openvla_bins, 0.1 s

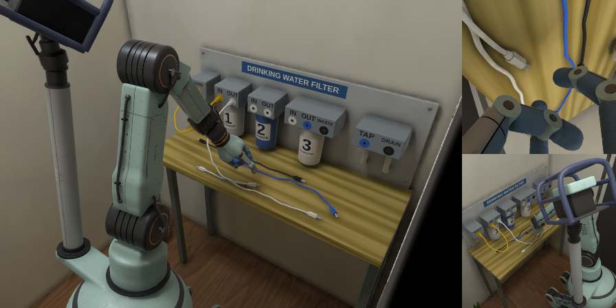R 61 48 1215, 58 61 55, 80 -55 -24, 36, tips 0 29 102, 21 12 147, -21 12 147. Base. Camera 821, -1 -81 -58

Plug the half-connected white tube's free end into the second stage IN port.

129 132 129 128 131 130 64 128 128 128 128 128 128 128 128 128 128 128 128
